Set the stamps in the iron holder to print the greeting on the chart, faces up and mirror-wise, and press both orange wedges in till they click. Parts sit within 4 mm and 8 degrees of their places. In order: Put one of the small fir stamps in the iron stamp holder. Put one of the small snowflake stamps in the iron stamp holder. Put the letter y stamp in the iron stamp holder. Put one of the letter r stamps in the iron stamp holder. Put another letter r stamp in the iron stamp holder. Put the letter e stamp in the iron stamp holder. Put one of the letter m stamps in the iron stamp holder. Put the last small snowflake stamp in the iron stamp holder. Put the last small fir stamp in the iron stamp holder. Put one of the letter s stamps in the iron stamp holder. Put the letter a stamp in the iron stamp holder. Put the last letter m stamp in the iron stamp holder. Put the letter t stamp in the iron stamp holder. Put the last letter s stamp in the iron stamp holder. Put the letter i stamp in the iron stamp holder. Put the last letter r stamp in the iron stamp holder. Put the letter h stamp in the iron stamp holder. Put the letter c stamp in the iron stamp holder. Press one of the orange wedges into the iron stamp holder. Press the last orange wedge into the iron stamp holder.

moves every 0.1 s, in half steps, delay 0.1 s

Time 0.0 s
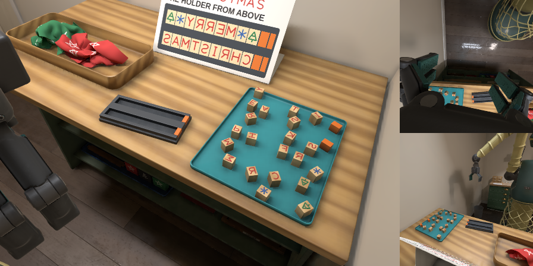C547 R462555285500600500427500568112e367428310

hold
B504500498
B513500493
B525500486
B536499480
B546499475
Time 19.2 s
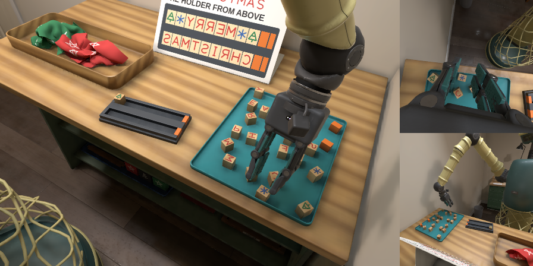C547 R535608325470588464423500563035e479464324

R498512500
R500508500
hold
hold
hold
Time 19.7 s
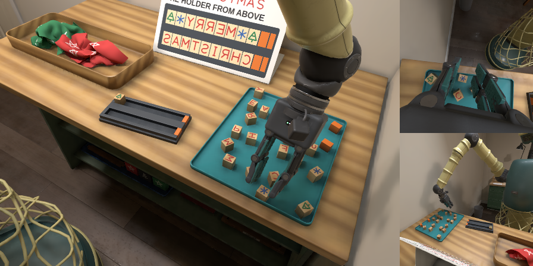C547 R535610325470588463423500563035e480466324

R498510502500502500500
R500522504
R500532502
R500534500
R498528500
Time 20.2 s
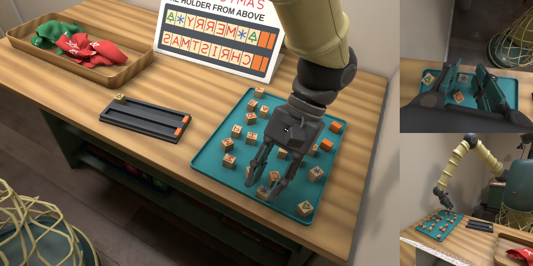C547 R535616325469588463423500564035e483470326

R498520500
R498514500
R500508500500500500483
hold
R500502502
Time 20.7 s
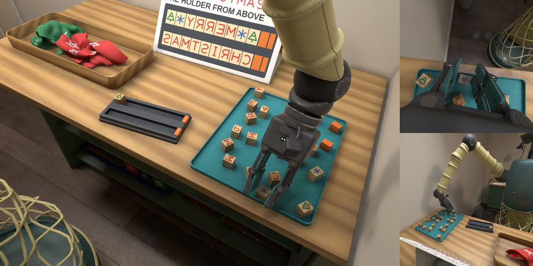C547 R535620325469588463423500564023e485472326

hold
hold
R500500500500500500494
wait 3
R498484500
R498466502
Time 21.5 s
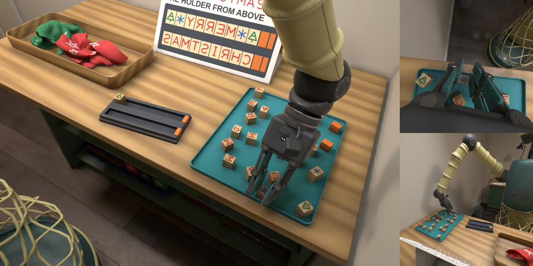C547 R535620325469588463423500564023e484472326

R492450508500494500500
R480446516500488500500
R456454538498476500500
R431468561498462500500
R413480577498448500500
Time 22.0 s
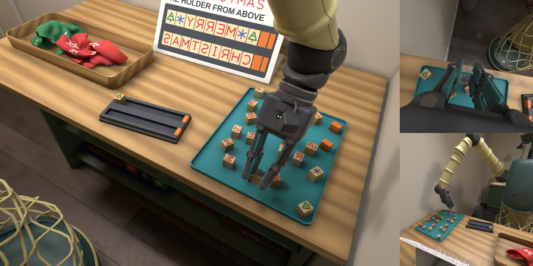C547 R528608331475588459415500553023e472460331

R405486583500438502500
R405494583500432502500
R409498579502428502500
R413500579502428502500
R415498579500428500500
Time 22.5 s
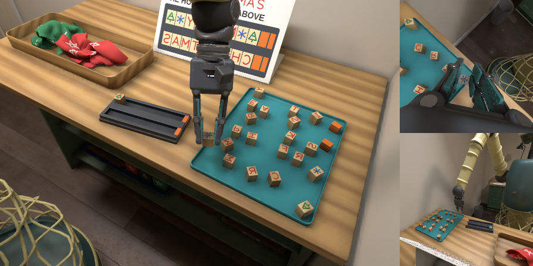C547 R503606353504588452400500492023e447450350

R415500577500428500500e422476533
R411500577500428502500e462476498
R411500579502430502500e490478478
R409500583502432502500e496484482
R407500587502436502500e500494492
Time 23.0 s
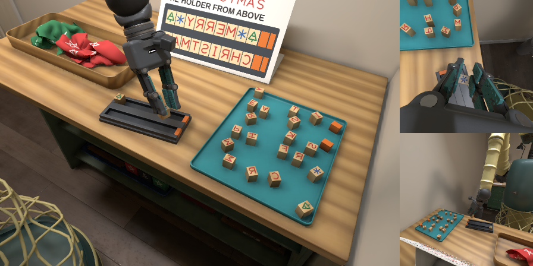C547 R479606375534587465429500430023e435445353

R409502585502444502500e514504494
R423508569502458502500e508510506
R446512552502472502500e510516514
R468516534502486500500e524520510
R486520516e528522508
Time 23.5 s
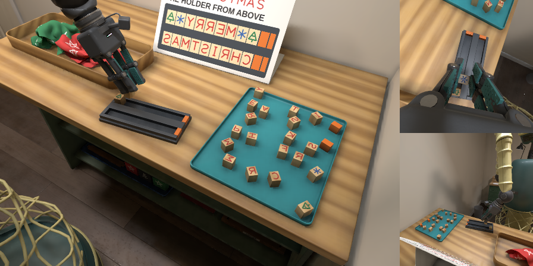C547 R458607394545588482463500407023e437448355

R498518504e516516506
R500510500e506508504
R498504500500500500500e502502502
hold
hold
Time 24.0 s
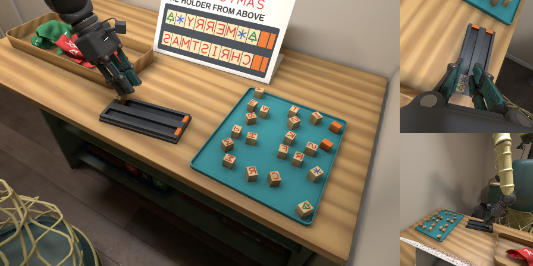C547 R457611395545588483464500407023e439450357

R498510500e512510504
R496520500e524520508
R496524502e526524508
R496524502e526524506
R496520500e516518508
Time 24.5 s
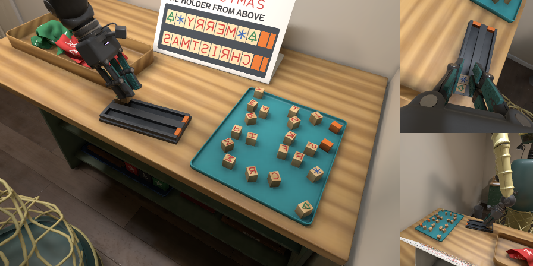C547 R456615396545588482464500407023e445455358

R496516500
R496512502
R498508502
R498506500
hold
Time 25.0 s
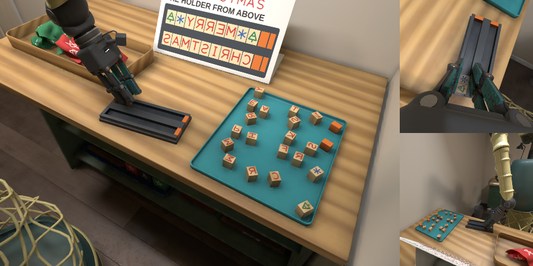C547 R456619396545588482464500407023e445458361

hold
R498502500500498502512
R498498500
R498486500500500500500
R504470500500502500500
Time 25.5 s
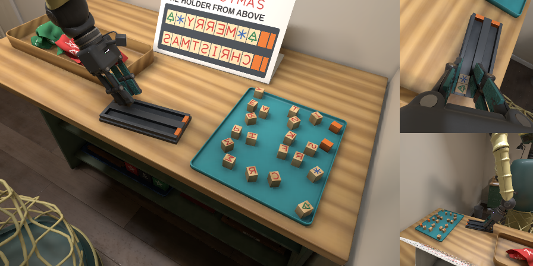C547 R455618396545588483464500407035e444457360

R522460504500510504500
R548458508502522506500e551490442
R584468515506538510500e579508435
R610480521508550512500e593528435
R618490523510560514500e595542439
